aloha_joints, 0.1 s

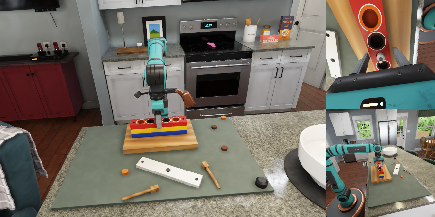R joints -15 -6 100 0 86 -92, 574 142 101, 0 0 -100, -95 -30 0, 67. Base. Camera 1345 391 610, -84 -25 -48, -25 97 -5
[-0.269, -0.109, 1.743, 0.000, 1.506, -1.606, 0.61, 0.000, 0.000, 0.000]

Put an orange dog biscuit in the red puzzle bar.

[-0.269, -0.109, 1.730, 0.000, 1.519, -1.607, 0.61, 0.000, 0.000, 0.000]
